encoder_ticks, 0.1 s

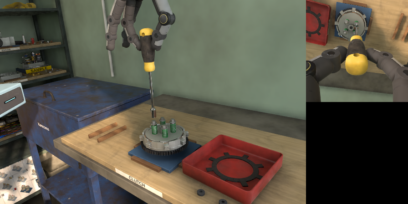R joints 23 18 27 100 -9 65 -141, 673 -2 328, 0 0 -100, -85 52 0, 26, tips 0 -27 175, 30 94 177, 0 23 178, -30 94 177. Torso joints 498. Camera 723 -590 371, -7 94 -32, 100 5 -7
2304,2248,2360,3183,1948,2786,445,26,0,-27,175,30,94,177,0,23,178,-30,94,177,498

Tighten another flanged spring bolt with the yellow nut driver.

2305,2248,2361,3183,1947,2786,440,11,0,-13,171,30,95,176,0,1,170,-30,94,177,498
